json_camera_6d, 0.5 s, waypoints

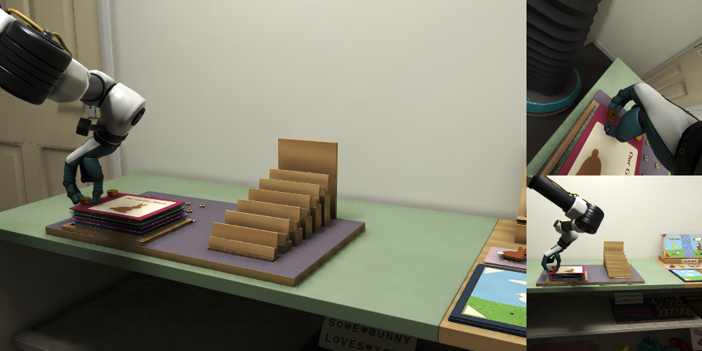R -376 47 1238, 2 97 23, -91 -8 40, 30, tips 15 24 124, 23 69 126, 6 69 125, -10 41 66, -21 39 60. Base. Camera 400, -1 -97 -23
{"arm": {"position": [-0.376, 0.047, 1.238], "rotation": [-0.412, 0.218, -0.885, -0.911, -0.081, 0.404], "gripper": 0.030, "thumb": [0.015, 0.024, 0.124], "index": [0.023, 0.069, 0.126], "middle": [0.006, 0.069, 0.125], "ring": [-0.010, 0.041, 0.066], "little": [-0.021, 0.039, 0.060]}, "base": [0.000, 0.000, 0.000]}

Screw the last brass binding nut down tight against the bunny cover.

{"arm": {"position": [-0.379, 0.047, 1.240], "rotation": [-0.001, 0.225, -0.974, -1.000, 0.008, 0.003], "gripper": 0.029, "thumb": [0.015, 0.025, 0.124], "index": [0.023, 0.068, 0.125], "middle": [0.006, 0.068, 0.125], "ring": [-0.010, 0.041, 0.066], "little": [-0.021, 0.039, 0.059]}, "base": [0.000, -0.001, 0.000]}
